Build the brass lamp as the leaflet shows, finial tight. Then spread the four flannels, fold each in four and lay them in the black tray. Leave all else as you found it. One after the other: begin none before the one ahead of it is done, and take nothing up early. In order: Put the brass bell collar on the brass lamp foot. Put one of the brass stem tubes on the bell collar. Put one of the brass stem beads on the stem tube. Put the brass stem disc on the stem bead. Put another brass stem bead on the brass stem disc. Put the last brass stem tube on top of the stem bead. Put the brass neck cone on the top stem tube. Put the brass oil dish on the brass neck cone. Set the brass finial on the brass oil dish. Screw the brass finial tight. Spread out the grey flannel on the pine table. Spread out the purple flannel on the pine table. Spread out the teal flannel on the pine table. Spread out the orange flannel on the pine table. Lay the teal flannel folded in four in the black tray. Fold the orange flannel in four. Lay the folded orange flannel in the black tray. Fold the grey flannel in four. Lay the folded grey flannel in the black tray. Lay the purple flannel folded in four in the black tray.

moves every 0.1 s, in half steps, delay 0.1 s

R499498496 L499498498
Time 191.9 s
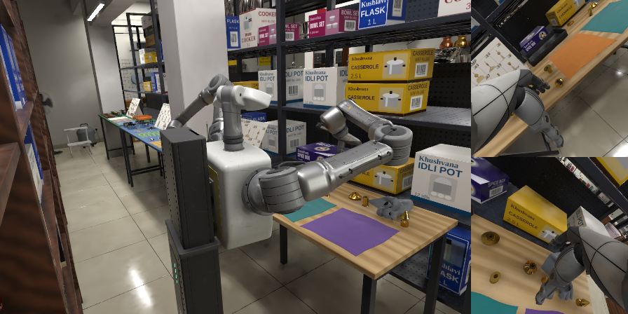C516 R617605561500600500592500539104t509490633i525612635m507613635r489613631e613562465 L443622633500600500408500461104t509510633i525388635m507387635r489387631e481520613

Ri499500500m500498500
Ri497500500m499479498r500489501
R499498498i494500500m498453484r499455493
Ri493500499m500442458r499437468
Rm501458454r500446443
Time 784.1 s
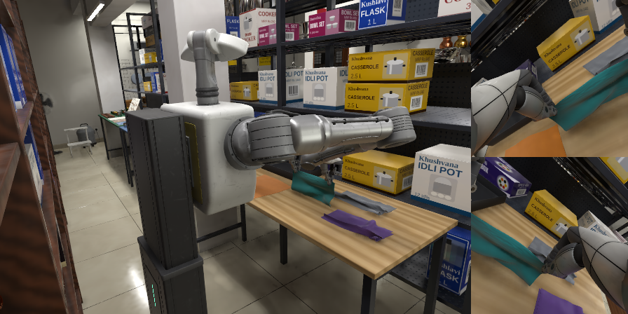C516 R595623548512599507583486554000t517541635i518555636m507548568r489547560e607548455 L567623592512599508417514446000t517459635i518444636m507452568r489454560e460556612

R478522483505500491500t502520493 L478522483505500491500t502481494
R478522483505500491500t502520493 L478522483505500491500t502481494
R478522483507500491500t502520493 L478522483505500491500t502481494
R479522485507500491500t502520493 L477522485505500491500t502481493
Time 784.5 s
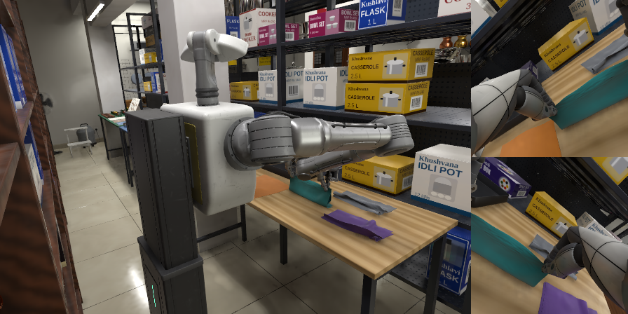C516 R590628545519598512582478553000t517540635i518555636m507548568r489547560e606554456 L562628589518598511418522447000t517459635i518444636m507452568r489454560e456562611

R478522483506500493500t502520493 L477522485507500491500t502481493
R478522483505500491500t502520493e492524507 L478522483507500491500t502481493
R478522483505500491500t502520493e491522510 L478522483505500491500t502481493
R479522485505500491500t502520493 L479522485505500491500t502481493
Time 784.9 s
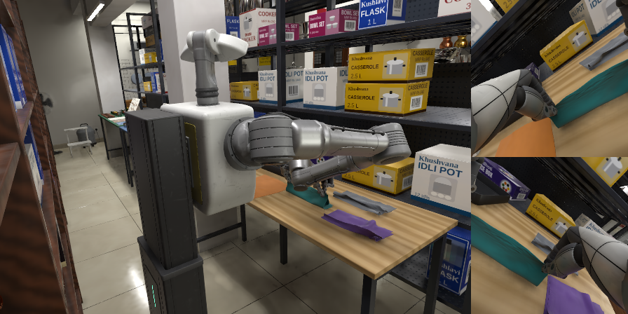C516 R586633542525596516580470552000t517540635i518555636m507548568r489547560e605560457 L558633586525596516420529448000t517459635i518444636m507452568r489454560e451569609

R477522485505500491500t502520493 L479522485505500491500t502481493
R478522483505500491500t502520493 L479522485505500491500t502481493
R478522483505500491500t502520493 L478522483506500493500t502481493e488524492
R478522483505500491500t502520493 L476522484506500493500t502481493e488522492
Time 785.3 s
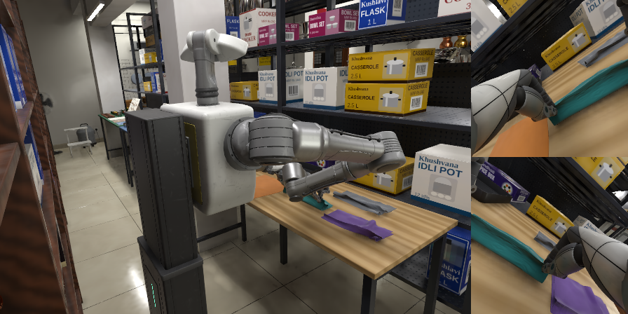C516 R581638540531593520578463551000t517540635i518555636m507548568r489547560e602567458 L553638583531593520422536449000t517459635i518445636m507452568r489454560e447575607

R478520483505500491500t502520493 L476520484505500491500t502481493e484524491
R476518482505500491500t502520493 L476518482505500491500t502481494e483524490
R473514481505500491500t502520493 L473514481505500491500t502481494
R476512482505500491500t502520493 L476510482505500491500t502481494
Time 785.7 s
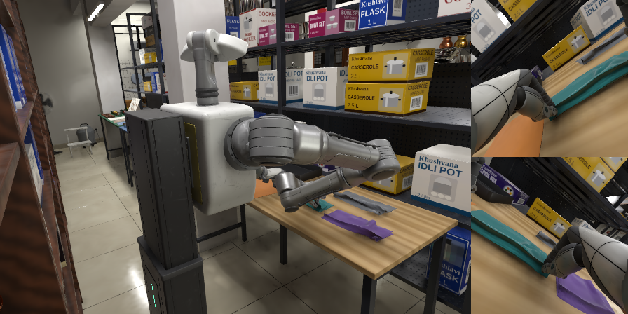C516 R576642536537590524575456549000t517540635i518555636m507548568r489547560e599573459 L548642580537590523424543451000t517459635i518444636m507452568r489454560e443580605

R481508486504500494500t502520493 L481508486504500494500t502481493
R487506490503500497500t502520493 L487504490503500497500t502481493
R493502494t502520493 Lt502481493
Rt502520493e498496507 L499500496t502481493
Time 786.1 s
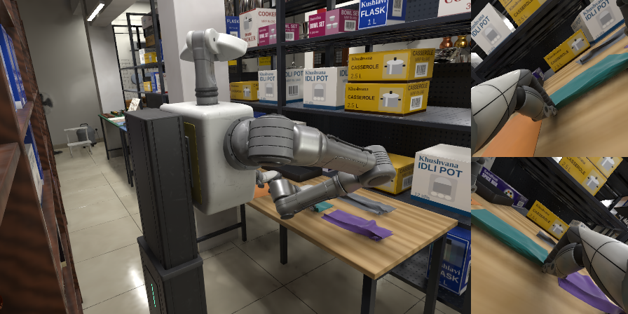C516 R573644535540588526574453548000t517540635i518555636m507548568r489547560e598576460 L545643578539588525426547452000t517459635i518445636m507452568r489454560e441582604

Rt502520493 Lt502481493
Rt502520493 Lt502481493
Rt502520493 L499496498t502480493
Rt502518494i502485494 Lt502482494i503515494
Rt501508497i501496498m500499504r500498503 Lt501492497i501504498m500501504r500501503
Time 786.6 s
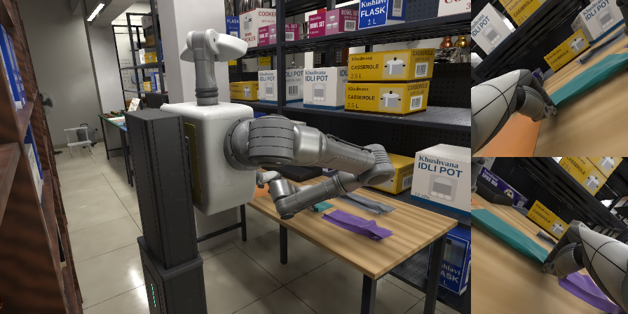C516 R573644535539588526574453548000t517540635i518555635m507548568r489547560e598576461 L545644578539588525426547452000t517459635i519445636m507452568r489454560e441582604

R499496496t499495498i499514501m500499506r500497507 Lt499506499i498489501m500501509r500503508
Rt498488499i498521501m500498509r500498506 Lt498512499i496480501m500500509r500501508
R499498498t498486499i498518499m500498506r500499506 Lt498514499i498482499m500500507r500501506
Rt499491500i499508499m500499504r500499505 Lt499509500i499490499m500501504r500500504
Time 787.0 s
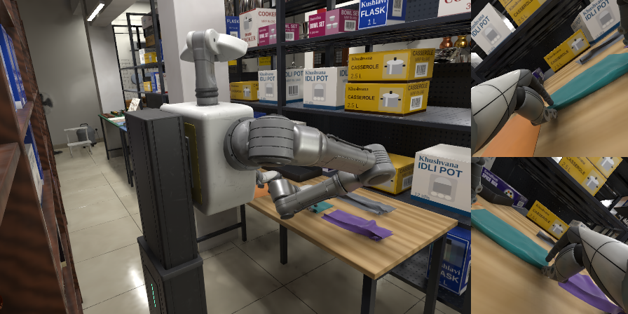C516 R573643534539588526574453548012t515531634i516573636m507546577r489544567e598576460 L545644578539588525426547452012t515469634i516429636m507452577r489456569e441582604

Rm500500502 Li500498499m500500502r500501503
Ri500499500m500501502r500500502 Lm500500502
L499496496i500501500
R499496496 Lt500499500
Rm500501501 L497496497
